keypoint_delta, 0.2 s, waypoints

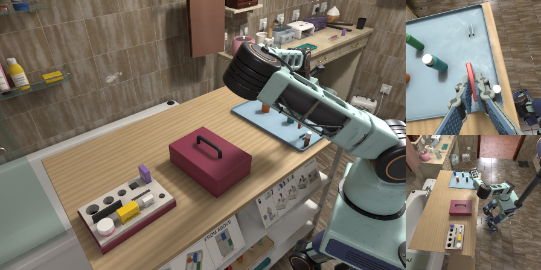R 378 566 901, 36 87 33, 68 0 -74, 8. Base. Camera 706, -2 60 80, 100 3 0

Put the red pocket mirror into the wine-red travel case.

R474473479492500504486500520
